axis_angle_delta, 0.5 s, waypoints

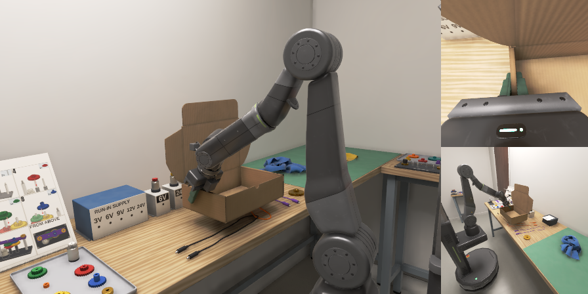R 548 -61 103, 54 -8 -84, -15 -99 -1, 9. Base. Camera -119 701 476, 58 -79 -20, -81 -58 -4

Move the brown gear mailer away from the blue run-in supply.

position: -6.1 -19.3 0.1; rotation: -0.81 0.40 -0.43 0.6; gripper: 0.7
